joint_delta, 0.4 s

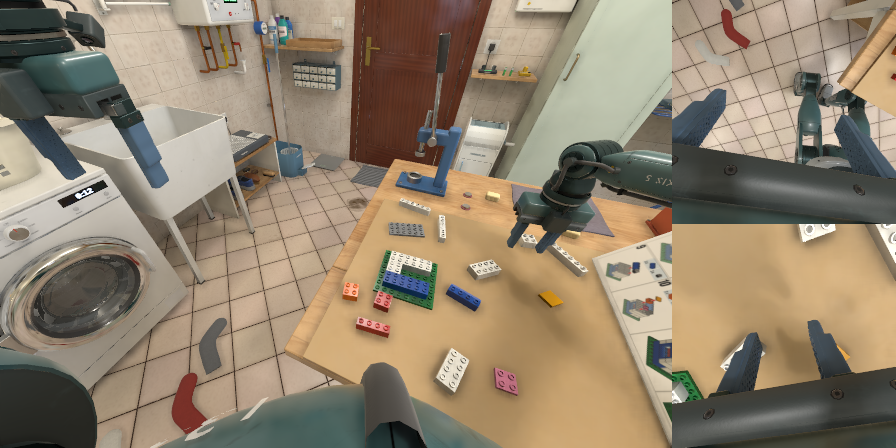R joints 99 45 -113 68 -78 76 29, 565 -349 84, 1 0 -100, -14 -99 0, 47. L joints -6 121 32 113 128 -97 36, 333 328 336, 0 0 -100, 0 -100 0, 110. Torso joints 373. Base. Camera 112 13 489, 74 12 -66, 16 -99 0

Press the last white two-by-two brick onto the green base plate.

R502503500505499500503500 L503498500502501498502500 B538495551
